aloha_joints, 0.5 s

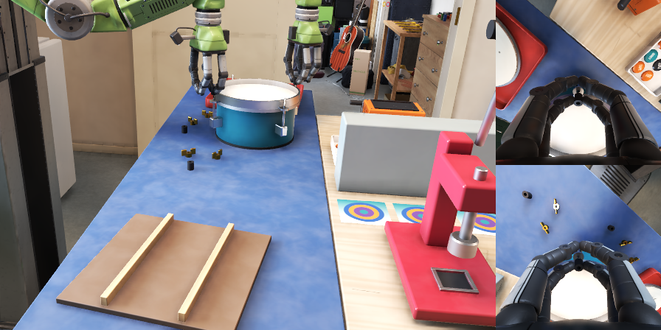R joints -17 -20 63 70 119 148 10, 444 -89 142, 0 0 -100, -59 81 0, 0, tips 18 -5 146, 18 8 146, -18 13 146, -18 -13 146. L joints -12 48 24 18 145 109 -78, 671 78 143, 0 0 -100, 59 -81 0, 0, tips 18 6 146, 18 -7 146, -18 -13 147, -18 13 147. Torso joints 839. Base. Camera 625 -1258 459, -6 92 -40, 100 8 4
[-0.201, 0.835, 0.414, 0.318, 2.527, 1.907, -1.356, 0.00, 0.018, 0.006, 0.146, 0.018, -0.007, 0.146, -0.018, -0.013, 0.147, -0.018, 0.013, 0.147, -0.291, -0.357, 1.103, 1.228, 2.084, 2.592, 0.173, 0.00, 0.018, -0.005, 0.146, 0.018, 0.008, 0.146, -0.018, 0.013, 0.146, -0.018, -0.013, 0.146, 0.839, 0.000, 0.000, 0.000]

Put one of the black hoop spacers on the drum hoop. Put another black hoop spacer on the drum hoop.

[-0.198, 0.838, 0.370, 0.330, 2.558, 1.861, -1.337, 0.00, 0.018, 0.003, 0.145, 0.018, -0.004, 0.145, -0.018, -0.007, 0.145, -0.018, 0.007, 0.145, -0.290, -0.344, 1.036, 1.258, 2.128, 2.537, 0.216, 0.00, 0.018, -0.002, 0.145, 0.018, 0.005, 0.145, -0.018, 0.009, 0.144, -0.018, -0.008, 0.144, 0.839, 0.000, 0.000, 0.000]
